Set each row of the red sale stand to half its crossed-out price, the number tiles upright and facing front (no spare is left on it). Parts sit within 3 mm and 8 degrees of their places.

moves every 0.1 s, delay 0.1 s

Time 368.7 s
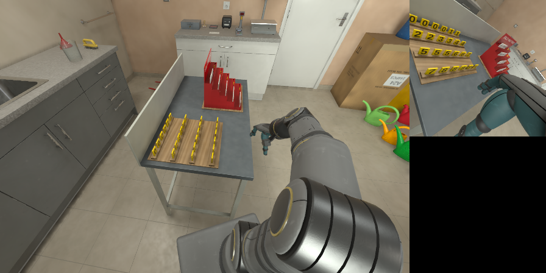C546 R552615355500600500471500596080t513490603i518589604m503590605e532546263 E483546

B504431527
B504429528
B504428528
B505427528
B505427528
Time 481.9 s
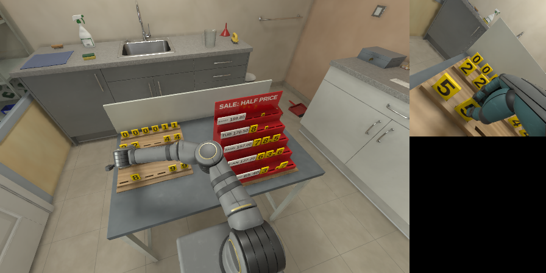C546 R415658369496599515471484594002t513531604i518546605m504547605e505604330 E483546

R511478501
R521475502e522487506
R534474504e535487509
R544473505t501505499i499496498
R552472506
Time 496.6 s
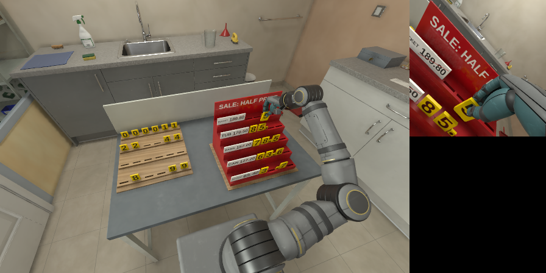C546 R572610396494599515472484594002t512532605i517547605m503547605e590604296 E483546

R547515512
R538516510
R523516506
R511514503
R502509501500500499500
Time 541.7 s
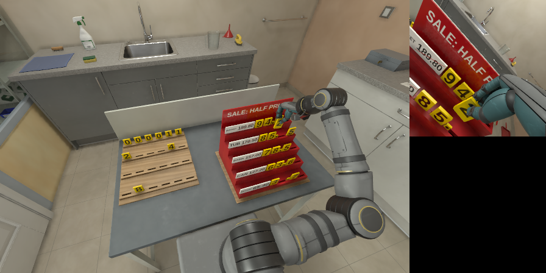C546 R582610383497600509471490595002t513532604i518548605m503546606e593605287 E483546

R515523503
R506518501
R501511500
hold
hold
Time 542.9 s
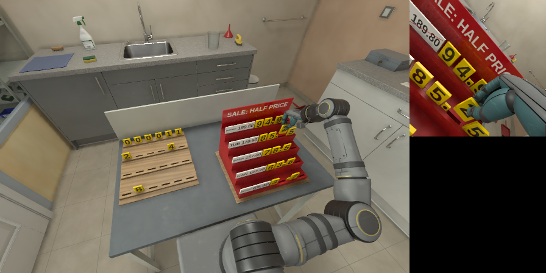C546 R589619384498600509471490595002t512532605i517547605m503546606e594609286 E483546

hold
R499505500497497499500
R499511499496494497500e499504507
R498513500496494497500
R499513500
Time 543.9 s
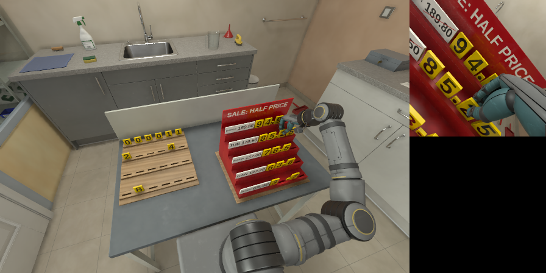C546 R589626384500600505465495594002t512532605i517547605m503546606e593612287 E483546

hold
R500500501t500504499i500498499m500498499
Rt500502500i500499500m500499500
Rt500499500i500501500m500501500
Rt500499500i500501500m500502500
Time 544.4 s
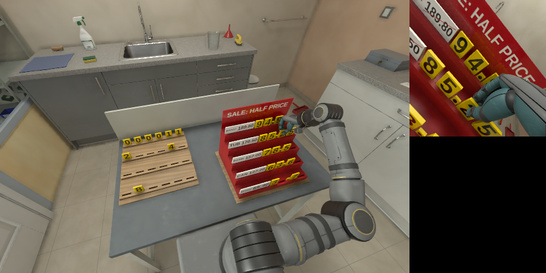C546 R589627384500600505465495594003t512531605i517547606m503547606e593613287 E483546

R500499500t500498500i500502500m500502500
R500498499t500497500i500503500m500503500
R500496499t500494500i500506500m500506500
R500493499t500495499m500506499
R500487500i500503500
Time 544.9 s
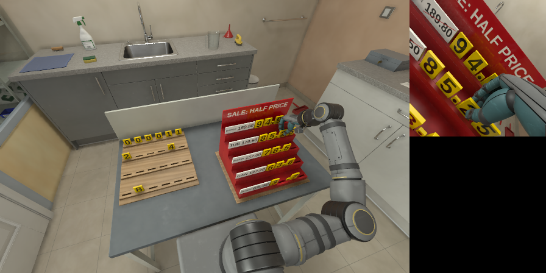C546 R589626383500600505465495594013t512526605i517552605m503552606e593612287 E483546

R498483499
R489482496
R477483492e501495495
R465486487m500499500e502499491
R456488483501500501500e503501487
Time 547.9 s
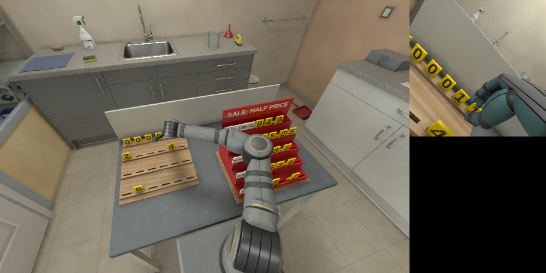C546 R453644398493597522472477593017t512524604i517554605m503554605e542600333 E483546

R456524532502500501500e442520502
R463520528e447520498
R470517523
R483511515
hold
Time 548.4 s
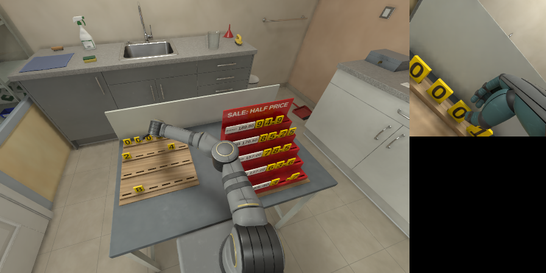C546 R436653410492597524472475593017t512524604i517554605m503554605e518609334 E483546

R500502503
hold
hold
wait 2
R502499500
hold
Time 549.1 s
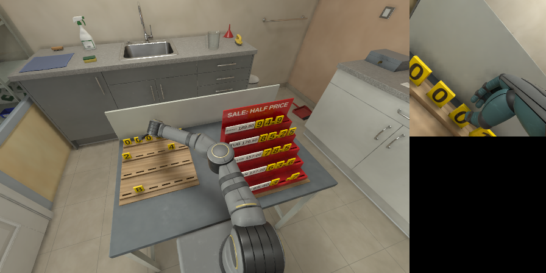C546 R435654411492597524472475593017t512524604i517554605m503554605e514610333 E483546

R502499501
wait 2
R501499500
hold
R501504500t500505500i500495500m500495500
R501514500501501500500
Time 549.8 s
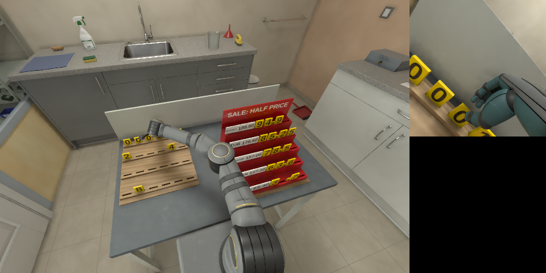C546 R435654411492597524472475593017t512524604i517554605m503554605e515610334 E483546

R501518500i500494500m500495500
R501515500t500504500i500494500m500495500
R501508500t500504500i500494500m500495500
Rt500504500i500494500m500495500
R500499500t501502499i500497499m500499499
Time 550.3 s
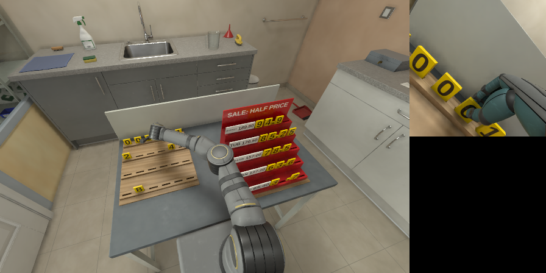C546 R435660411493597525473474593004t512530605i518546606m503547606e514612333 E483546

R500496500t501505498i500496498m500499499
R500492501i500497498
R501486500
R505479497i500500499
R513471490
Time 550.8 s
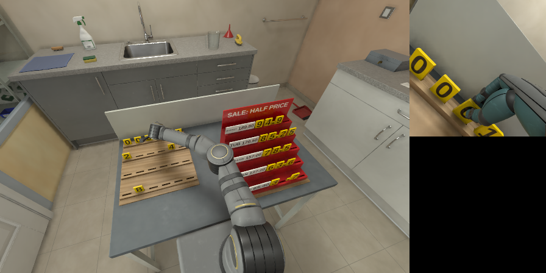C546 R435658411493597525473474593003t512528605i518543606m503545605e514611333 E483546

R524464485e536481505
R535460482e547478503
R545458484e552477500
R551457487e554476495
R555458489e554478491
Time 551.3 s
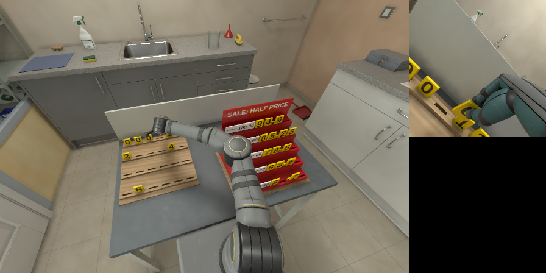C546 R446643406492596525473473592003t512528605i518543606m503545605e530602335 E483546

R557460491499500499500e551480487
R559461493e550482483
R560462494498500499500e548485480
R560463495e545487478
R560463496e542489476
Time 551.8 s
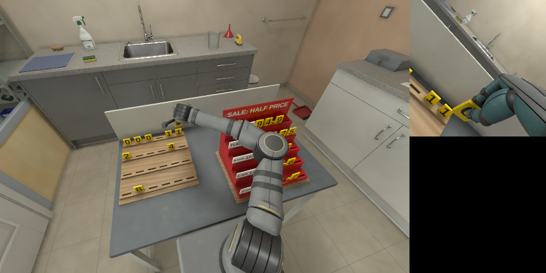C546 R470625402493597525473474593003t512528605i518543606m503545605e552594329 E483546

R561464497e539492475
R561465497499500500500e535495475
R561465498e531495475
R561466498499500500500e527496476
R561466498499500499500e524499477
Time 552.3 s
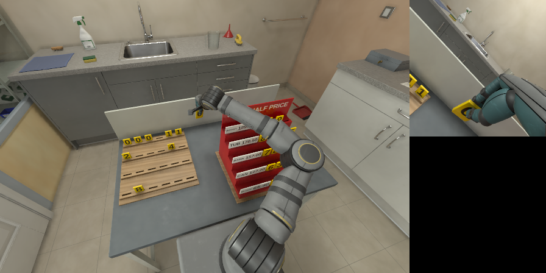C546 R496610401493597523472476593003t512528605i518543606m503545605e569590319 E483546

R562467497498500499500e521500479
R562468497e518501481
R562470497
R563472498499500500500
R564474497
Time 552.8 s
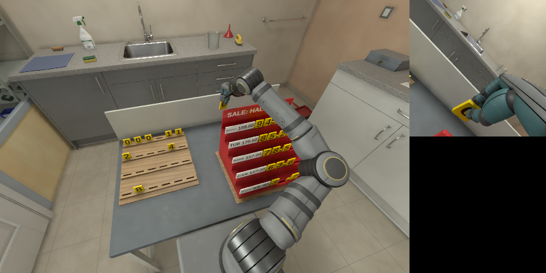C546 R523596400494597522472477593003t512529605i518543606m503546605e578590309 E483546

R565477497e510502487
R566482496499500499500e508502490
R568488496e508506490
R568495496
R568502496499500500500
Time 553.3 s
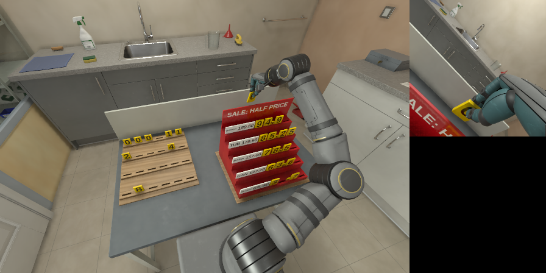C546 R552586398494598521472479594003t512529605i518543606m503546605e583591303 E483546

R568510497t502506498i500501499m500498499
R566517499e505511497
R563524501e504514500
R556529503
R549532503499500499500
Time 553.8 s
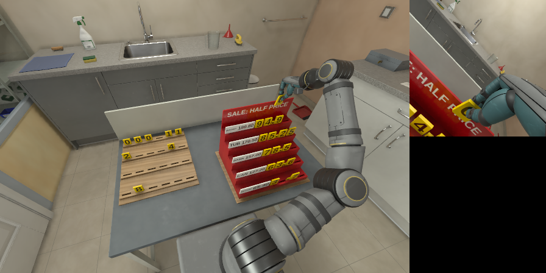C546 R581591397493598520472479594003t512529604i518543606m503545605e586595301 E483546

R536534503
R522535502
R510531502
R503524501
R500515501
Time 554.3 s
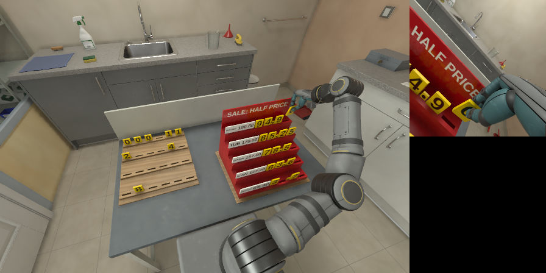C546 R596605398494598519471480594003t512529604i518543606m503545605e587601300 E483546

R499508500
hold
hold
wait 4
R498500500
hold
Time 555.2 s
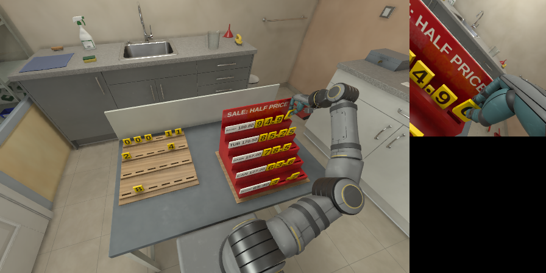C546 R596609398494598519471480594003t512529604i518543606m503545605e588603299 E483546

hold
hold
R499504504496505498500e498498505
R499508506492508497500e495495508
R498511506493508497500e497496507
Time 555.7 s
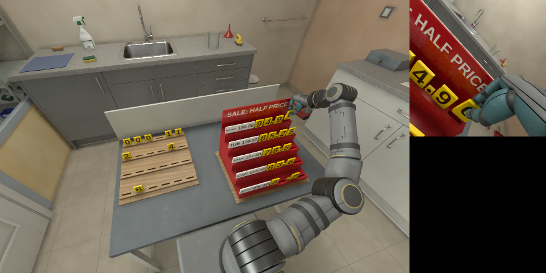C546 R596611399496598517474483595003t512529604i518543606m503545605e588604299 E483546

R499512503e500501502
R499511501e502505499
R500511501e502506498
R499508501e501506499
hold
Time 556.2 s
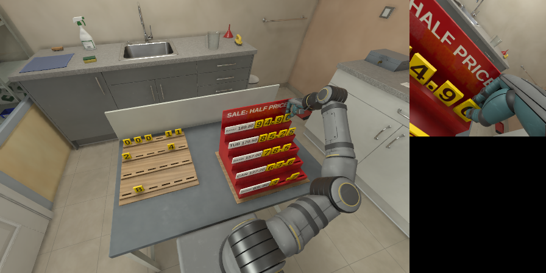C546 R596616400498599512479488597003t513529604i518543606m503545605e588604300 E483546

R499501500
hold
hold
R500501500502500501500t501503500m500499500
R500501500505500502500t500499500m500499500
R500500499509500503500i500501500m500501500
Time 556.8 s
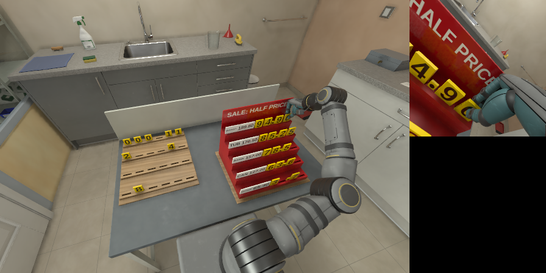C546 R596616400498599513479487597003t513528604i518543606m503545605e588605300 E483546

R500499499510500503500t500499500i500502501m500502500
R500499498509500502500t500499500i500504501m500503500
R500498498507500502500t500498500i500505501m500504500
R500496499t500495500i500512501m500507500
R500493499t501497499i500510499
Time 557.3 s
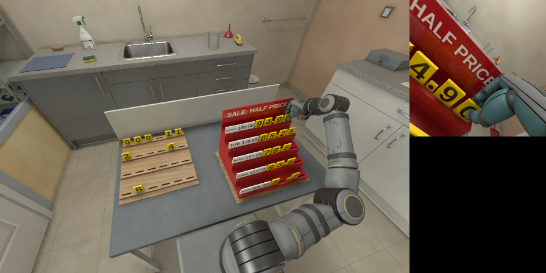C546 R596616399495597525480474595008t512526605i518546606m503548605e591610294 E483546

R500488498t501500500i500506499
R499483496
R491482493
R480484490t500501500e503496491
R468487486e505499488
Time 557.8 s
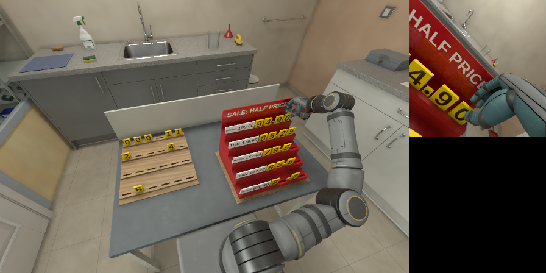C546 R596611398494596527480473594017t513524605i518555606m503553605e591608293 E483546

R460490483499499500500e505501484
R451492480e505500484
R445495479498499500500e504499485
R440496478e503498488
R438498478498499500500e502496491
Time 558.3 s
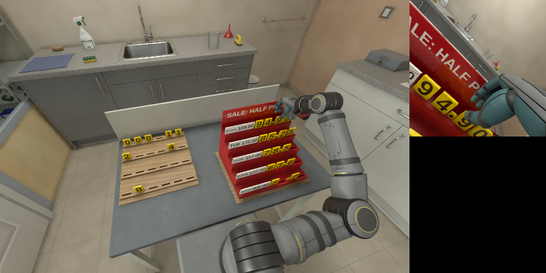C546 R578607390494596526479474594016t513525605i518555606m503553605e593608287 E483546

R436500478498499500500e501493494
R434501478498499500500e499490500
R434503479497499500500e498488504
R433505480497499500500e496487510
R434507482497498500500e494484514
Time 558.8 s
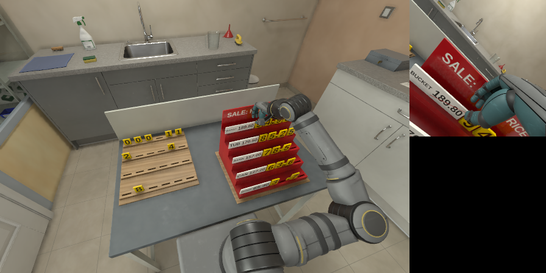C546 R550606380495597523478476595016t513525605i518555606m503553605e594605285 E483546

R433508484497498500500e492482519
R433511486e489481524
R433514488497499499500e485480530
R434518491497499499500e481480534
R434520494497499499500e476481538
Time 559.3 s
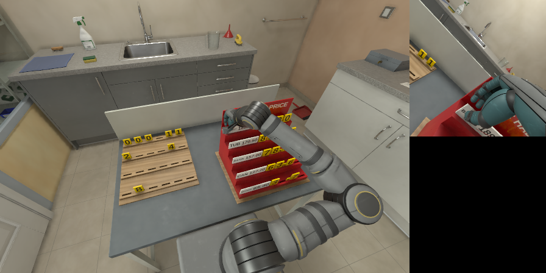C546 R521611373495598519476480595016t513525605i518555606m503553605e590597294 E483546

R435523498498498500500
R435524500498498500500
R436526502498499500500
R437527503497499500500e456491542
R437528505e452497541
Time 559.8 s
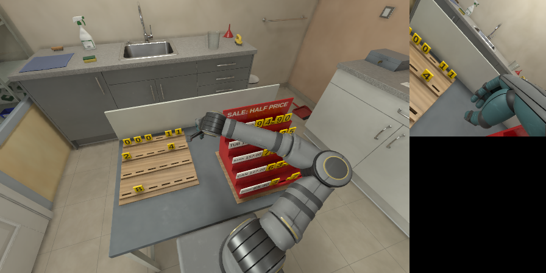C546 R493620371496599515474485595016t513525605i518555606m503553605e576588311 E483546

R438529505498499500500e449501538
R438529506498499500500e446504534
R438529506498498500500e443508530
R438530507e443510525
R439530507499499500500e441514521
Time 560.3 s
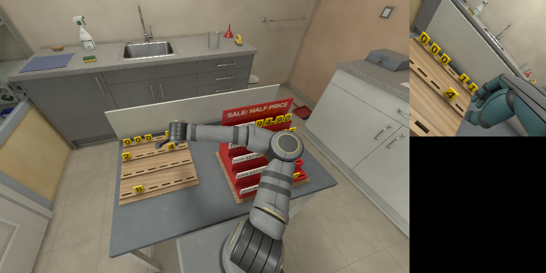C546 R465633373497599511473488596016t513525605i518555606m503553605e554589327 E483546

R441530508499499500500e441516516
R443529508499499500500e443518511
R448527507499499500500e447519506
R453524506e451518502
R461520505499500500500e459517499
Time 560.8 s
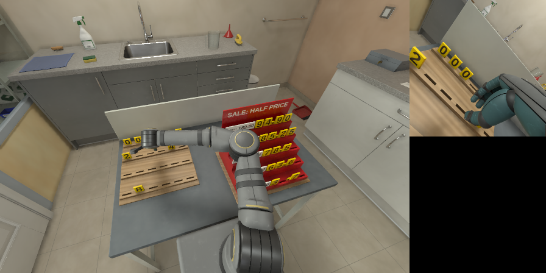C546 R440646376497600509472491595016t513525605i518555606m503553605e528595334 E483546

R469516505
R481510503
R492505502
hold
hold
